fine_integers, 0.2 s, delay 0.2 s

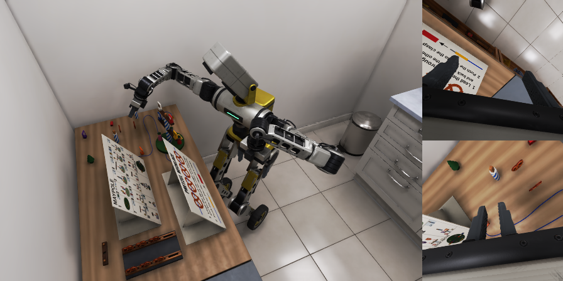R 392 -478 218, 42 -31 -85, -77 -62 -15, 20. L 299 260 314, 0 0 -100, 0 100 0, 110. Base. Camera 891 604 1147, -50 -48 -72, -69 72 -1
39213,-47839,21844,26233,-13275,8162,2019,29930,26003,31434,-22,31408,-21,11000,0,0,0

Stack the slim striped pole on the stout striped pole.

41676,-52521,17626,26883,-9270,10385,4819,29928,25997,31433,-23,31410,-12,11000,-1,2,0
